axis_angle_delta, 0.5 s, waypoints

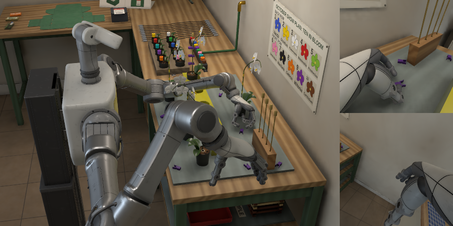R 413 -533 418, 0 0 -100, 100 0 0, 104, tips 9 -10 133, 25 112 135, 7 113 135, -11 113 131. L 688 200 36, -24 -52 -82, -91 42 0, 13, tips 16 -30 122, 18 -71 124, 7 -48 80, -11 -43 71. Base. Camera 125 -1339 1163, 12 83 -54, 99 -16 -2

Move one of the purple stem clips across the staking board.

right position: 0.0 0.0 0.0
left position: 0.0 0.0 -2.5; rotation: 0.74 -0.68 0.01 0.5; gripper: 1.3; thumb: -0.1 0.1 0.0; index: 0.0 0.0 0.0; middle: 0.0 0.0 0.0; ring: 0.0 0.0 0.0
base: 0.0 0.0 0.0
